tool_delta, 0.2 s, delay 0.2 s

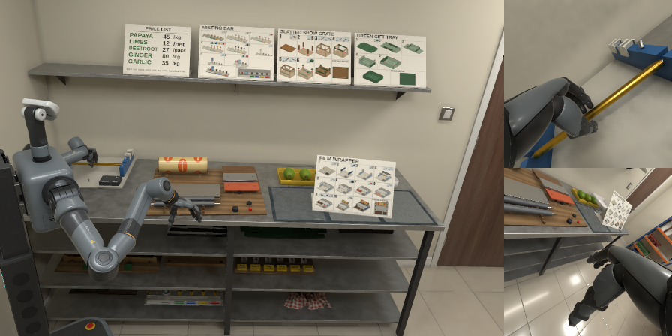R -237 945 1423, 0 100 0, 81 0 59, 96, tips 17 -13 122, 29 106 123, 6 107 125, -18 107 121. L -888 1064 2167, 3 99 17, -1 17 -99, 25, tips 16 -26 124, 25 -68 124, 6 -67 124, -14 -68 121. Base. Camera 1131, 2 43 90, 100 -6 0

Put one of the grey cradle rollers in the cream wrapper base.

R500500500t500500500r500500500 L504492464500500500510t500505500i500495500m500494500r500495500 B500500500
